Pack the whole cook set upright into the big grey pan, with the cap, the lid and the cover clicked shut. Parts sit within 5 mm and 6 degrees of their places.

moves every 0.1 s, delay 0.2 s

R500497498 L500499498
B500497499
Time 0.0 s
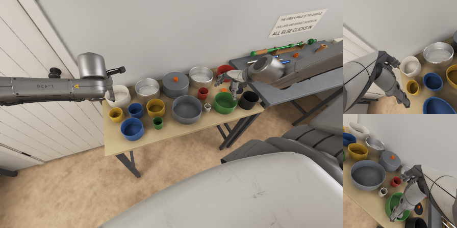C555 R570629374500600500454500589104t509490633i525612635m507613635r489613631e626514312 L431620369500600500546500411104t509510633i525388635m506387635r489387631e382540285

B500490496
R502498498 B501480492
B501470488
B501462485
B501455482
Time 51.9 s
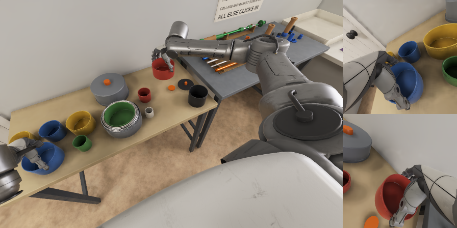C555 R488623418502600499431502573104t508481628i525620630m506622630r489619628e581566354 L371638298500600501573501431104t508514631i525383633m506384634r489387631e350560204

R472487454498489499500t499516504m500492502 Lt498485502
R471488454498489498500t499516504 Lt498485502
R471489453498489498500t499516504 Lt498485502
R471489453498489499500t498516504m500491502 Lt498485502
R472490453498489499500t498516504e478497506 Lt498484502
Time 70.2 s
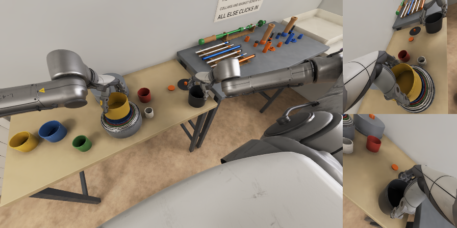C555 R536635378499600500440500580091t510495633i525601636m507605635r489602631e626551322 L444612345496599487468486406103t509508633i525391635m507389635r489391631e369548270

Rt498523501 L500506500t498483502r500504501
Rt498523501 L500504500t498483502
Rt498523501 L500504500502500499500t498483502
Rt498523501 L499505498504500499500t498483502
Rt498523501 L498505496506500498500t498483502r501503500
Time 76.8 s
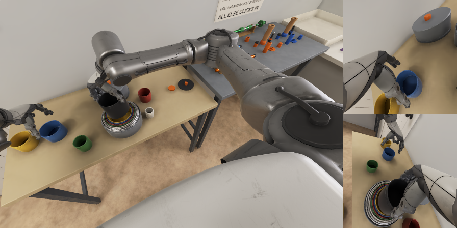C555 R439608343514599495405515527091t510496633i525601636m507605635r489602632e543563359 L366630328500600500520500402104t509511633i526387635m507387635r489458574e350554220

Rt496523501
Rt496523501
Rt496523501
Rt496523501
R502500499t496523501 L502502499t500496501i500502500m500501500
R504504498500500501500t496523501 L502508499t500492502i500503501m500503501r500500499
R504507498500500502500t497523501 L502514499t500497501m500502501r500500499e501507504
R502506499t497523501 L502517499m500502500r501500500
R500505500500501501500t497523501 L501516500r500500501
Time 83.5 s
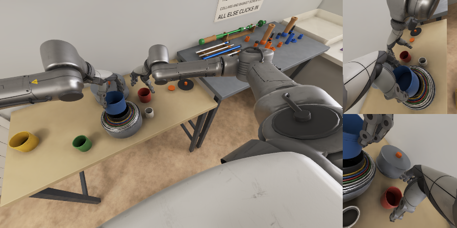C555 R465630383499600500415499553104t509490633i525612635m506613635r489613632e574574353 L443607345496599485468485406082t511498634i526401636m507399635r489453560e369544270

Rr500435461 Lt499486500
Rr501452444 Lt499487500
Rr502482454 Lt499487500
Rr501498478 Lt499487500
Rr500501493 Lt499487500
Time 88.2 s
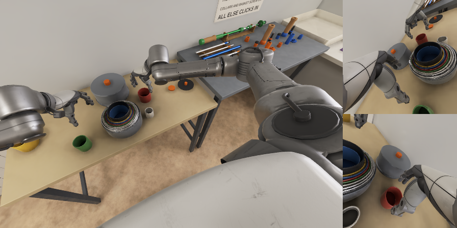C555 R465630383499600500415499553081t511502634i525599635m507600635r489543572e574575353 L408619334499600502486502401092t510503634i526395635m507395635r489456571e353554238

L452506486500489500500e495494474
L453506486499489500500e496491477
L453506486499490500500
L453507486500490500500
L453507486500489500500
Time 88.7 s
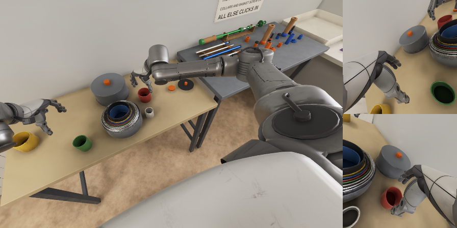C555 R465630383499600500415499553081t511502634i525599635m507600635r489543572e575574353 L381622327499600501507501400092t510503634i526395635m507395635r489456571e350550222

L453507486500490500500
R501499499 L453507486500491500500
L453508486500491501500e500496490
L459508488500493501500
L465507490500495501500
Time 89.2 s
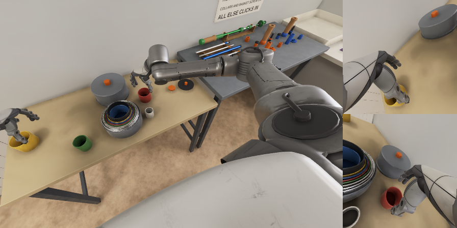C555 R465630383499600500415499553081t511502634i525599635m507600635r489543572e575575353 L354627320500600501526501403092t510503634i526395635m507395635r489456571e349549211

L474508492
L483507494500499500500
L492505496
L498501498
hold
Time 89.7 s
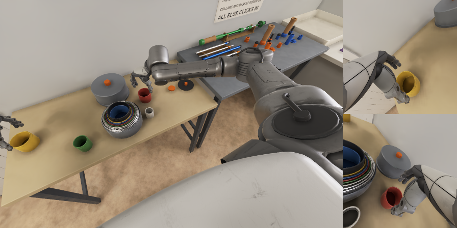C555 R465631383499600500415499553081t511502634i525599635m507600635r489543572e575575353 L339632315500600500532500405092t510503634i526395635m507395635r489456571e349548208

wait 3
L502499500
hold
L502498500
L502498500
hold
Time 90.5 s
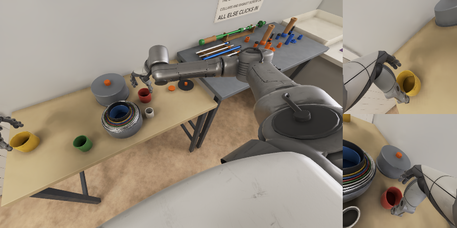C555 R465630383499600500415499553081t511502634i525599635m507600635r489543572e575575353 L339632315500600500532500405092t510503634i526395635m507395635r489456571e349549208

hold
R501506499 L501509499
R502513500500500499500 L502519499
R502517500 L502519499
R501517500 L501513499i500502500m500502500
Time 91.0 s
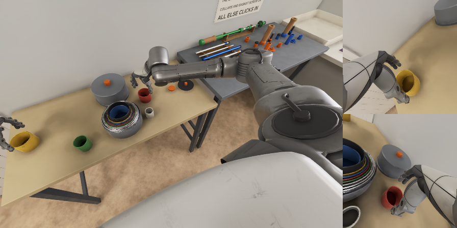C555 R465633383500600500415500553081t511502634i525599635m507600635r489543572e574576353 L339635316500600500532500405092t510503634i526395635m507395635r489456571e349550208

R501514500 Lt501496500i500505500m500505500
R502509500 Lt501493500i500508500m500508500
L501499499t502490500i500510500m500510500
R501500499 Lt502490500i500510500m500511500
Lt500499500i500511500m500502500
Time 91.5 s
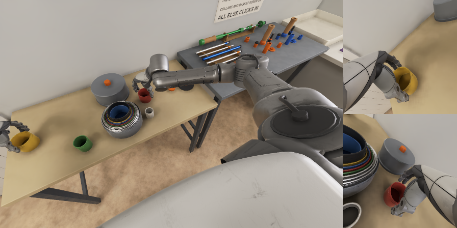C555 R465640383500600500415500553081t511502634i525599635m507600635r489543572e574580351 L339640315500600500532500405080t511497634i526402635m507402635r489456571e349554209

Rt500502500i500498500m500498500 Lt500497500i499500500
Rt501506500i500495500m500495500 Lt500490500i499500500m499502499r500500498
Rt501509500i500492500m500491500 Lt501484500i499501500m499505499r500500497
Rt502510500i500490500m500490500 Lt501486500i500505500r500500497
Rt502511500i500489500m500489500 Lt500486500i500508500m500509499r500500497
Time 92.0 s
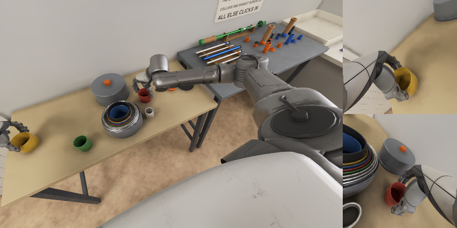C555 R465640383500600500415500553074t511506634i525596635m507597635r489543572e574580351 L339640315500600500532500405074t511495634i526405635m507404635r489456570e349554209

Rt500500501i500493500m500499500 Lt500487500r500500497
Rt500505500i499500500m500499500r500500499 Lt500487500r500500497
Rt501512499i500499500m500498499r500500497 Lt500486500i499507500r500499497
Rt501516499i500498500m500495499 Lt500486500r500499497
Rt501513499i500495500m500494499r500500497 Lt500486500r500499497
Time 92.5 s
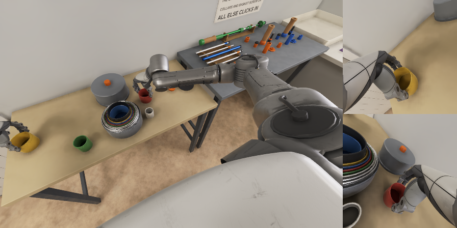C555 R465640383500600500415500553064t512510634i525589636m507591636r489543571e574580351 L339640315500600500532500405073t511494634i526406635m507405635r489456565e349554209

Rt501513499i499492499m500491499r500500497 L501498499t500486500r500499497
Rt500513499r500500497 L501494499t500486500
Rt501513499r500500497 L503489500t500486500r500499499
Rt501514499r500500497 L510485502t500486500r500499499
Rt501514499r500501497 L519482505499500500500t500485500
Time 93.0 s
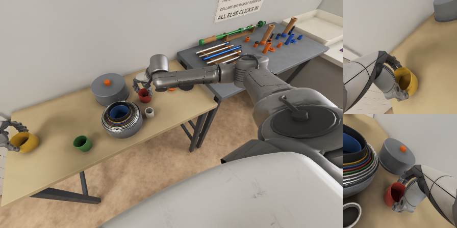C555 R465640383500600500415500553062t512512634i526589635m507591635r489543566e574580351 L339639315500600500532500405073t511494634i526406635m507405635r489454561e350554209

Rt501514499r500501497 L530479508499502501500t500485500
Rt501514499 L539477511498505500500t500486500e499491513
Rt501514499i499494500r500501498 L544478512498507500500t499486500e499490518
Rt501514499 L546478513498508500500t499486500
Rt501514499r500502499 L547478513497509500500t499485500
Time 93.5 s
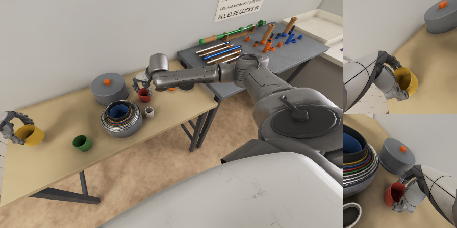C555 R465639383500600500415500553062t512512634i526589635m507591635r489544562e574579352 L353627320500600499527499404073t511494634i526406635m507405635r489454560e349548211

Rt501514499 L548480513497510499500t499485500
Rt501514499 L548480514497510499500t499485500m501507500
Rt501514499 L548481514497510500500t499486500
Rt500514499 L548481514497511500500t499486499
Rt500514499 L548482514497511500500t499486499m500508499e505493535
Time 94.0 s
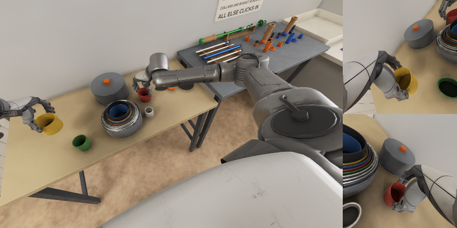C555 R465638383500600500415500553062t512512634i526590635m507591635r489546561e574579352 L379616327499600494510494401073t511494634i526406635m507405635r489454560e350545222

Rt500514499e498498500 L548483513497511500500t499486499e508491537
Rt500514499 L549483513497510499500t499486500
Rt500514499 L549485513496510499500t499486500
Rt500514499 L548485514497511500500t499485500
Rt500514499 L549486514497510500500t499485500
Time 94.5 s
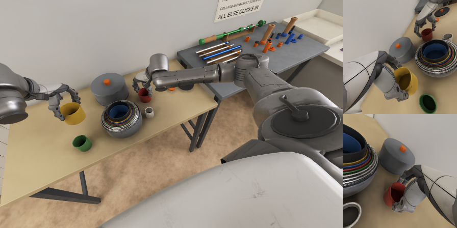C555 R465639383500600500415500553062t512512634i526590635m507591635r489546561e574580351 L405608334497599488490488401073t511494634i526407635m507405635r489454560e353542240

Rt500514499 L549488513497510500500t499485500e519493540
Rt500514499 L549491513498509500500t499485499e522494540
Rt500514499i499493500 L548495513498507499500t499485499
Rt500514499 L540501510499505499500t499485499
Rt500514499 L530506507t499486500
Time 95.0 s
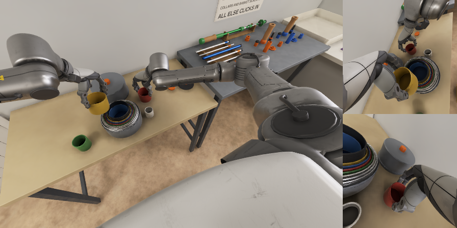C555 R465638383500600500415500553062t512512634i526590635m507591635r489546561e574579351 L432602341494598483472482406073t511494634i526407635m507405635r489454560e363538261

Rt500514499 L518509503500501500500t499486500
Rt500514499 L508510501t499486500
Rt500514499 L502506500t499485500
Rt500514499 Lt499485500
Rt500514499 Lt499485500
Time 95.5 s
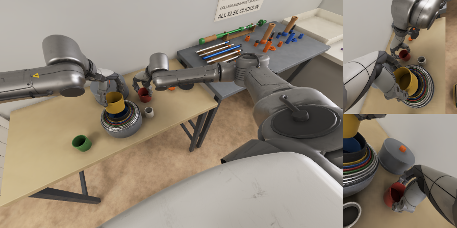C555 R465639383500600500415500553062t512512634i526589636m507591635r489546561e573579351 L444606344493598482468481407073t511495634i526407635m507405635r489454560e371541272

Rt500514499 L500499498t499485500
Rt500514499 Lt499485499
Rt500514499 Lt499485499
Rt500514499 L499499498t499485499
Rt500514499 L498499498t499486500
Rt500514499 Lt499486500
Rt500514499 Lt499486500
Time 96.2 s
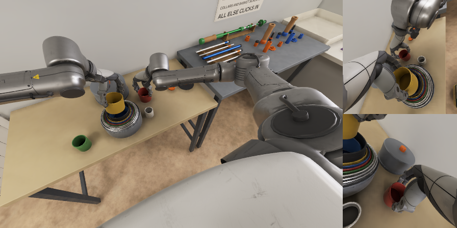C555 R465639383500600500415500553062t512512634i526589636m507591635r489546561e573579351 L444606344493598482468481407073t511494634i526407635m507405635r489454560e371542272

Rt500514499m500493499 Lt499485500
Rt500514499 Lt499485500
Rt500514499 L500507499501500500500t499485500
Rt500514499 L500521500502500499500t499485500
Rt500514499 L499524501502500499500t498485499
Rt500514499 L499515501t498485499
Rt500514499 L501507501501500500500t498485499
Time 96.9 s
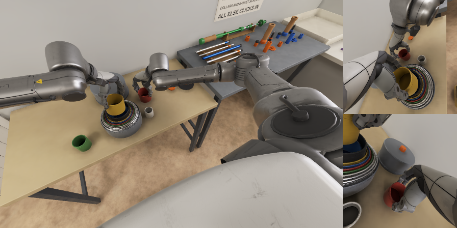C555 R465639383500600500415500553062t512512634i526589636m507591635r489546561e573579351 L443610345494598483468482407073t511494634i526407635m507405635r489454560e370545272

Rt500514499 L501503500502500500500t498486500
Rt500514499 L500503499504500499500t498486500
Rt500514499 L499504497506500498500t498485500
Rt500514499 L498505494508500497500t498485500
Rt500514499 L498507493510500497500t498485500
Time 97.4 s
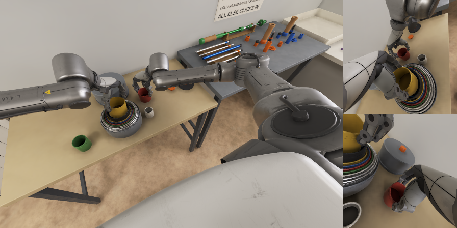C555 R465639383500600500415500553062t512512634i526589636m507591635r489546561e573579351 L443616346495599487468486406073t511495634i526407635m507405635r489454560e370550271

Rt500514499 L498508494508499498500t498485499
Rt500514499 L499507496505500498500t498485499e497512491
Rt500514499 L499505498503500499500t498485499e499507495
Rt500514499 Lt498486500e500504498
Rt500514499 Lt498486500
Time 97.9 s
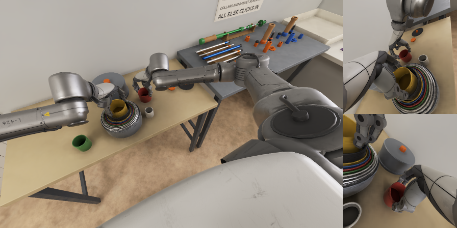C555 R465639383500600500415500553062t512512634i526589636m507591635r489546561e574579351 L443620344500600501468501405073t511494634i526407635m507405635r489454560e366560263

Rt500514499 Lt498485500
Rt500514499 Lt498485500
Rt500514499 Lt499493500i500503500m500504500
Rt500514499 Lt500500499i500501500m500501500
Rt500514499 Lt500501500i500499500m500499500
Rt500514499
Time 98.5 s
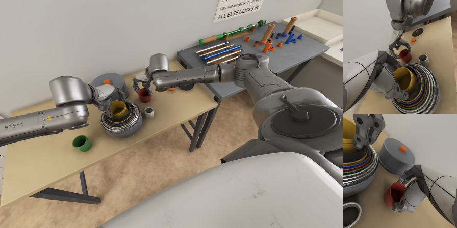C555 R465640383500600500415500553062t512512634i526589636m507591635r489546561e573580351 L443621344500600502468502405073t511495634i526406635m507405635r489454560e366561263

Rt500514499 Lt500500501i500498500m500499500
Rt500514499 Lt500501500m500498500
Rt500514499 Lt500503500i500497500m500497500
Rt500514499 Lt500502500i500496500r500501503
R500497499t500514499 L500495499t501496500i499501500m499503500r500503511
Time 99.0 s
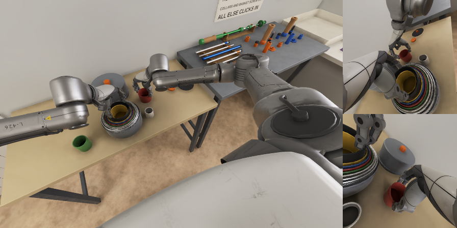C555 R465640383500600500415500553062t512512634i526589636m507591635r489546561e573580351 L443621344500600502468502405078t511497634i526404635m507403635r489454560e366561263

R500493499t500514499 L500486499t500496500m499502500
R500486498t499514499 L494481493t500493500i499505500m500503499r500501506
R500478497t499514499 L483481484500498500500t500499500i500501500m500502500r500500502
R497470494t499514499 L472489475500495500500t500498500i500501500
R492463489500499499500t499514499 L463499468499492499500i500499500r500500501e479493460
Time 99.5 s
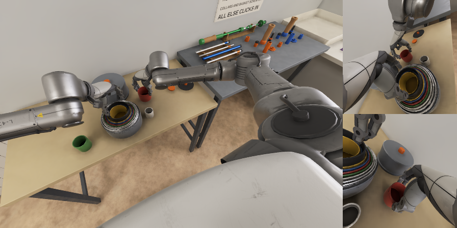C555 R465636383500600500415500553062t512512634i526589636m507591635r489546561e574578351 L440616342500600502468502405073t511493634i525406635m507404635r489456570e364558261

R488461482500498498500t499514499 L459507465499491499500e480496455
R485461476499496497500t499514499 L459512465499490500500
R482465472498494496500t499514499 L461517466499490500500
R480469469497493494500t499514499 L463520468499490500500
R478474466497491493500t499514499e467477510 L467522471499492500500
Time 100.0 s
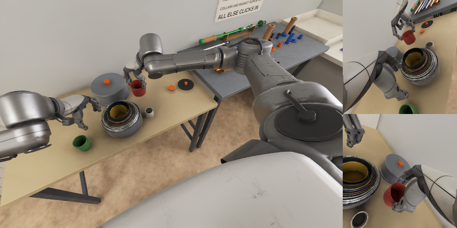C555 R460616375503600499413503550062t512512634i526589636m507591635r489546561e571569356 L420618326501600501484501401071t512493634i525405635m507406635r489456571e354555240

R476477463497490494500t499514499 L472523476499494500500
R476482462497491494500t499514499 L480521482499497501500
R476487462497491493500t499514499 L489518489
R479494465498492494500t499514499 L496513495
R483501472498495497500t499514499 L499506498
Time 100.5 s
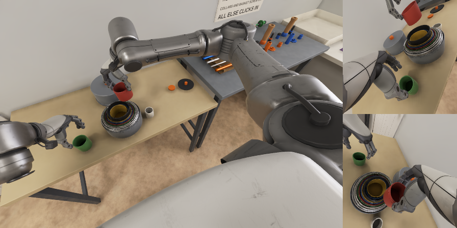C555 R447604355516599496407516534062t512512634i526589636m507591635r489546561e554558361 L405629313500600500495500400071t512493634i525405635m507406635r489456571e350559219

R489507480499497499500t499514499 Le500497503
R495509489t499514499
R499507495t499514499
R501503498499500500500t499514499
Rt499514499
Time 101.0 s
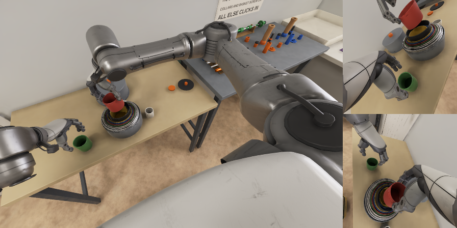C555 R440607344521598496406521527062t512512634i526589636m507591635r489546561e541558360 L404633312500600500495500400071t512493634i525405635m507406635r489456571e351560218

Rt499514499m501493499
Rt499514499
Rt499514499
Rt499514499
R502499501t499514499 L503499501
R503499501t499514499m500493499
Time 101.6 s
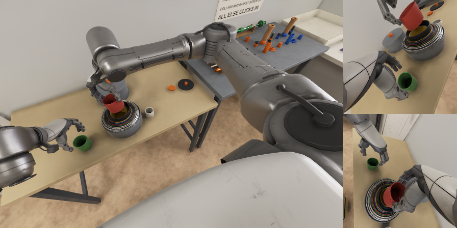C555 R440607344521598495406522527062t512512634i526589636m507591635r489546561e540559360 L404632312500600500495500400071t512493634i525405635m507406635r489456571e351560218

Rt499514499
Rt499514499
Rt499514499
R501501499t499514499 L501500499
R500512500500500501500t499514499 L501508499
R500522500500500502500t499514499 L501517499500499500500
